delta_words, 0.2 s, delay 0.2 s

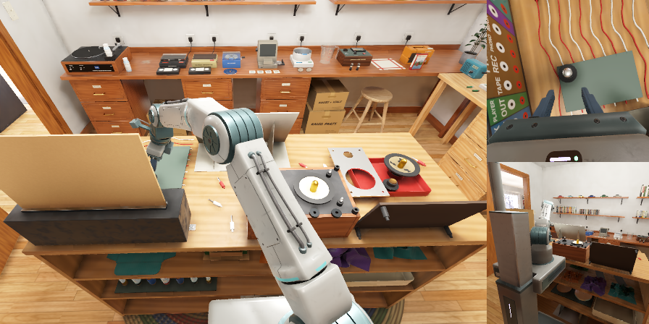R -322 605 617, -36 93 4, 11 0 99, 53. Base. Head -3 45. Camera 737, 0 70 71, 100 0 0

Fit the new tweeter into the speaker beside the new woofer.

R left 51 down 27 away 1 tipaway 1 ccw 7 tipleft 1 B500500500
